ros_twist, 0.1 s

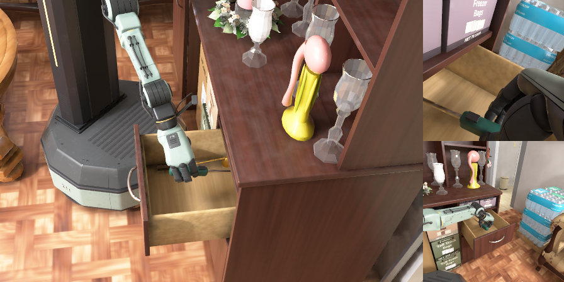R 517 -194 119, 16 21 -96, 76 -65 -1, 19, tips 20 33 149, 27 71 151, 6 71 149, -16 69 146. Camera 1066 -1005 1360, -34 57 -75, 81 58 7

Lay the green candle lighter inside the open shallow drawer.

twist: {linear: {x: 0.054, y: 0.053, z: -0.180}, angular: {x: 0.24, y: -0.23, z: 0.01}}
gripper: {position: 0.004}
thumb: {thumb_x: 0.000, thumb_y: 0.000, thumb_z: 0.000}
index: {index_x: 0.000, index_y: 0.000, index_z: 0.000}
middle: {middle_x: 0.000, middle_y: 0.000, middle_z: 0.000}
ring: {ring_x: 0.000, ring_y: 0.000, ring_z: 0.000}
